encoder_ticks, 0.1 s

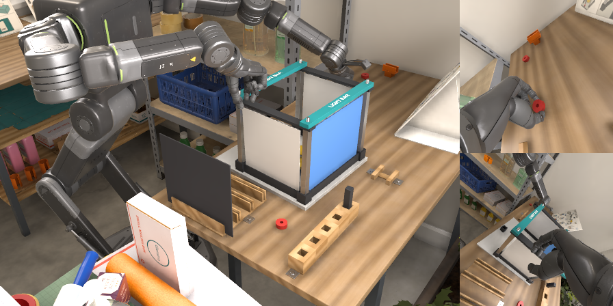R joints 104 42 -99 97 122 -51 -35, 470 -75 1087, 3 9 -100, 16 98 9, 23, tips 15 28 125, 24 66 126, 7 66 126, -10 40 66, -22 39 59. L joints 78 37 -119 37 73 -62 103, 565 551 815, 0 0 -100, -6 -100 0, 13, tips 15 -26 124, 16 -64 125, 6 -44 72, -10 -40 64, -21 -40 58. Torso joints 340. Base. Camera 918 -1007 1629, -39 73 -56, 90 44 -5
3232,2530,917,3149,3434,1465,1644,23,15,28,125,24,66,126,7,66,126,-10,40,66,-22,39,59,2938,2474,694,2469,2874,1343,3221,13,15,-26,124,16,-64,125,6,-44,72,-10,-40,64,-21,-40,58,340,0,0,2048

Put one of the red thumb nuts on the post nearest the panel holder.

3232,2530,917,3149,3434,1465,1644,23,15,27,125,24,65,126,6,65,126,-10,41,65,-21,39,59,2937,2474,695,2468,2876,1344,3219,0,16,-40,121,18,-50,121,6,-44,69,-10,-40,61,-20,-40,56,340,0,0,2048
